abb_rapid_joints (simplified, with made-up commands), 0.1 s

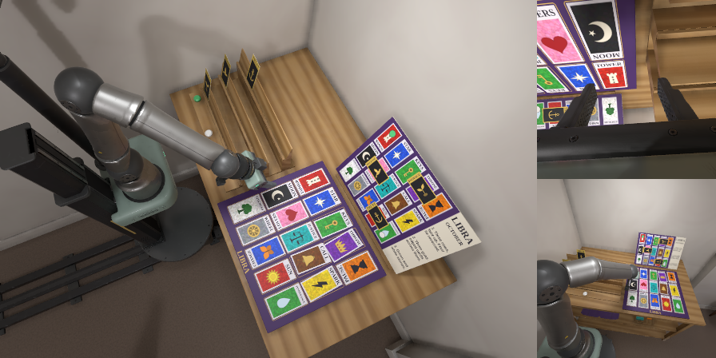R joints 5 5 -35 123 45 33 -72, 460 -229 941, 55 -1 -83, 1 100 0, 72. Torso joints 391. Camera 301 -595 1860, 16 35 -92, 91 -41 0
MoveAbsJ [4.6,5.1,-34.5,123.3,45.1,32.8,-72.3], v10, fine, tool0;
g_MoveTo 71.7;
Set_torso [390.5];

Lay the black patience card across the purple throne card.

MoveAbsJ [-0.6,-1.1,-31.4,128.3,37.0,27.0,-59.9], v400, fine, tool0;
